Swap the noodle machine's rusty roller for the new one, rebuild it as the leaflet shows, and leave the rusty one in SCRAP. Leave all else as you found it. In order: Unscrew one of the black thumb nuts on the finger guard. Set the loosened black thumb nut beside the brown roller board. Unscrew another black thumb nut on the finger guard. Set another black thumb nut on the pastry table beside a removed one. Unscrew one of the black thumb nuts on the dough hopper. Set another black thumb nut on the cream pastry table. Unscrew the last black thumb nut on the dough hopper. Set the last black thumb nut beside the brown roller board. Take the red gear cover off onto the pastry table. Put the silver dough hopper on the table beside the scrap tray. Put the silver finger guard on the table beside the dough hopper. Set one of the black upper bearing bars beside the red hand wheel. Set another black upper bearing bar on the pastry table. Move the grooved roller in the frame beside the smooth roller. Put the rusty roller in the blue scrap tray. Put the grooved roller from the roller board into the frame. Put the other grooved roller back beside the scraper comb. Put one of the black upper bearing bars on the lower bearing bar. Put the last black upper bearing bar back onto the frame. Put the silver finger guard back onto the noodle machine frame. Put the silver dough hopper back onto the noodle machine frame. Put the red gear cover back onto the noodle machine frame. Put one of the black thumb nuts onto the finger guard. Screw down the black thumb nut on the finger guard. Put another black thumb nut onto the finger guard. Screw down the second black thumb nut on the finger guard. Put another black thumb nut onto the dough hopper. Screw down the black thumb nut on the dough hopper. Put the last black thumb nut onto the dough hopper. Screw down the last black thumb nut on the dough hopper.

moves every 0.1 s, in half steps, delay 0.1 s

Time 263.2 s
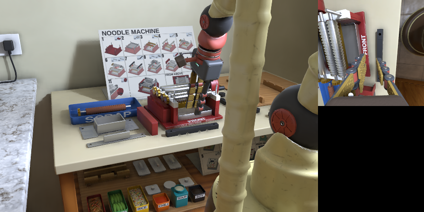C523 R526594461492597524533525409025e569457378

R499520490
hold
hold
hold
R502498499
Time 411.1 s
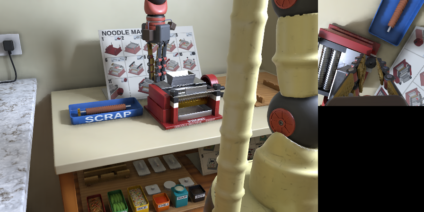C523 R495578506500600501426499568026e544466422

hold
R508506491
R505506494
R503508495
hold
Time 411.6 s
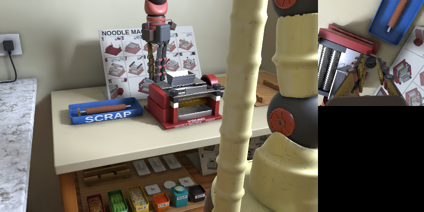C523 R495578506499600501426499567026e544466422

hold
R506504492498498501500
R508502491
R507500487
R508502485
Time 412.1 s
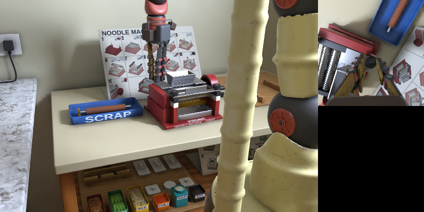C523 R495578506499600501426499567026e544466422

hold
R508504485
R507506487
R504506492496502499500
R503506497
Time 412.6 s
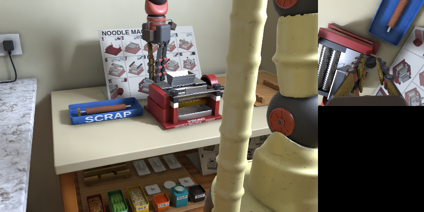C523 R495578506499600502426498567026e544465421

R503506501
R501506504497500499500
R499506504
hold
R501506504
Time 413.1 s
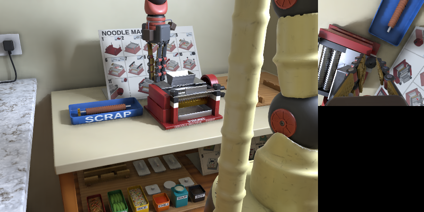C523 R495578506500600500426500568026e543467423

R503504501
R503502501500500500500
R504502499
hold
R504502499500500500500
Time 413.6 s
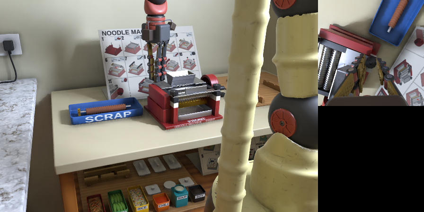C523 R495578506500600499426500568026e543467423

R503500503
R504498507
R506496505500500500500
R505494503
R504496501
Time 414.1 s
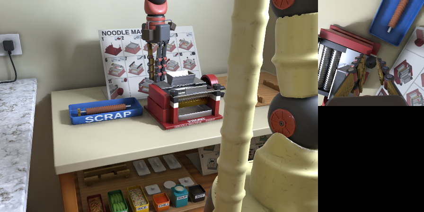C523 R495578506500600498427501568026e543467424

R504498499
R504502499
R504504499
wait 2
R503504497
hold
R503504495
hold
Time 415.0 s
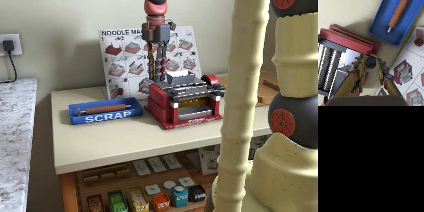C523 R495578506500600499427500568026e543466423

R505502494
R504502492
R501502491
hold
R503504489
R502504485
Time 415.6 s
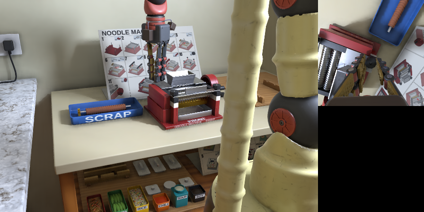C523 R495578506500600500427500568026e543466423

R500502485
R498502486
R499498490
R500496494
R502498499
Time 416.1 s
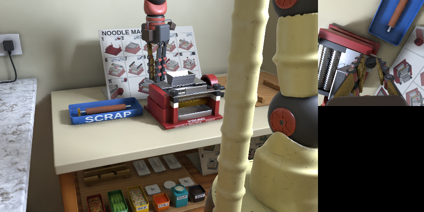C523 R495578506500600500427500568026e543466422

R502500499
R502504499
R501506497
hold
R502506499
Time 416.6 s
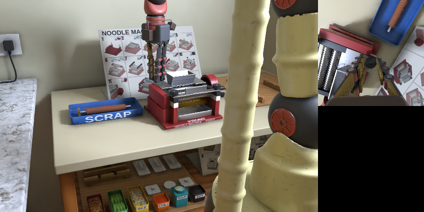C523 R495578506500600500427500568026e543466423

hold
R504504499
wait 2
R501502497
R499502498
hold
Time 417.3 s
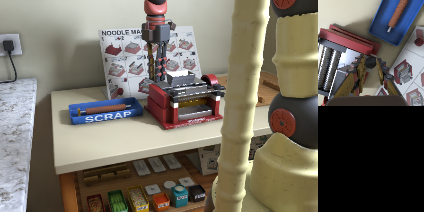C523 R495578506500600499427501568026e543467423

R498502501
R496502499
R494502500
R492502500
R494500500
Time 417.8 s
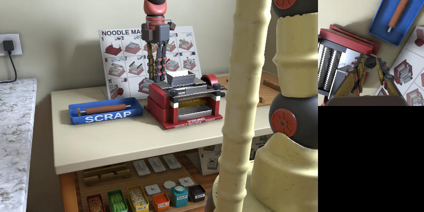C523 R495578506500600499427501568026e542467424

R497496499
R499494498
R503496497
R505498496
R505502496
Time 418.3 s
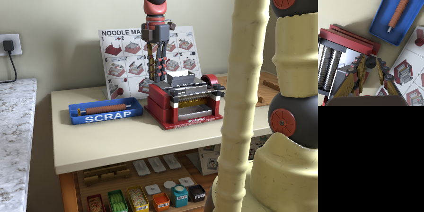C523 R495578506500600499427501568026e543467423

R505504496
hold
hold
R505504496500502500500
R504504499
hold
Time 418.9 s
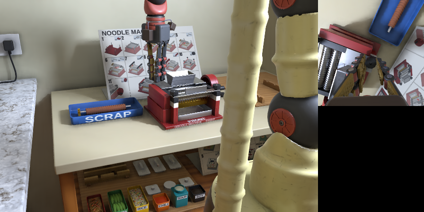C523 R495578506500600499427501568026e543466423

hold
R504502499
R503502501
R503502503
hold
R504504505
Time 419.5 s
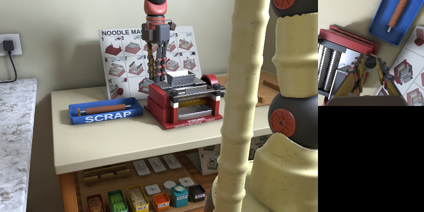C523 R495578506500600499427501569026e543467424

R503502510
hold
hold
R504502505
R504502501
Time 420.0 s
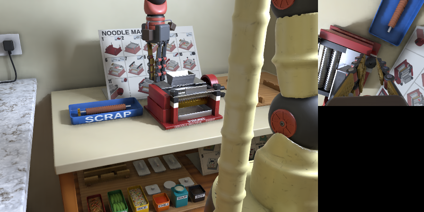C523 R495578506500600498427502569026e543467425

R503502497
R504500492
R503500491
R503502489500502500500
hold
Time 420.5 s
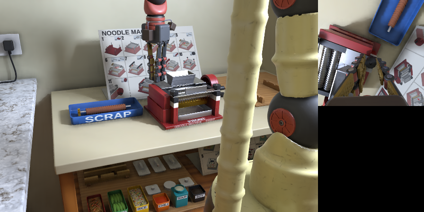C523 R495578506500600499427501569026e543466423

hold
R503502491
R504500492
R503496497498498501500
R504494499
R503498501
R503500501
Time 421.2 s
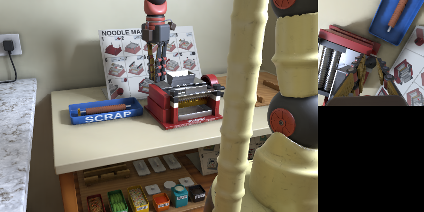C523 R495578506500600499427501569026e543466423

R503504501
R503506501
R503506501500502500500
hold
R504504499
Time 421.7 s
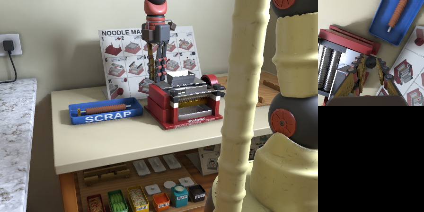C523 R495578506500600499428501569026e543467424

hold
R505504496
hold
R504502501
R506502500
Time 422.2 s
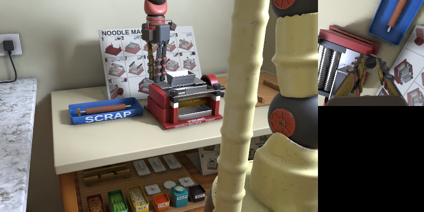C523 R495578506500600499428501569026e543467424

R508502500
R511502501
hold
R513504502
R515502500
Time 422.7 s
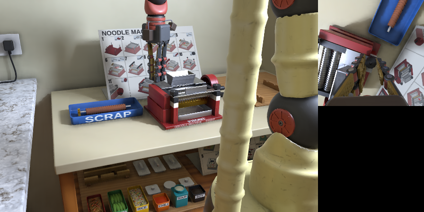C523 R495578506499600499428501569026e543467424

R512500498
R510498497
R510496497
hold
hold
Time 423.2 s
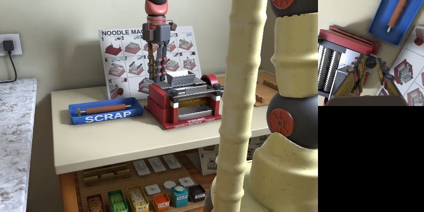C523 R495578506499600499428500569026e544466423

R510496499501548497500
R510496499501596497500
R510496499501624496500
R510496499499626496500
R508496498499626496500
